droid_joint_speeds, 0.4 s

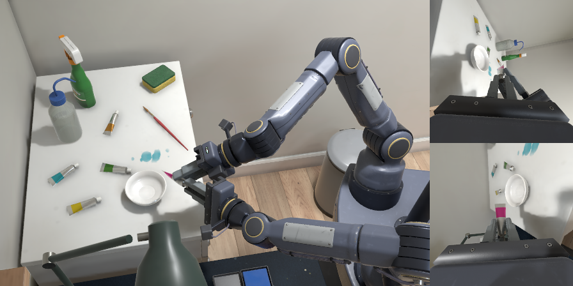R joints -22 39 28 81 94 -43 153, 616 91 959, 83 23 -51, -46 -24 -86, 21. L joints 10 14 15 105 89 21 130, 589 120 966, 78 -57 -25, 1 -39 92, 11. Torso joints 297. Camera 459 755 1915, 7 -63 -77, -99 -12 1

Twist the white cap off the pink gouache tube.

[0.00, 0.00, 0.00, 0.00, 0.00, 0.00, 0.00, 0.85, -0.01, 0.00, -0.01, 0.00, 0.01, -0.01, 0.79, 0.94, 0.000]
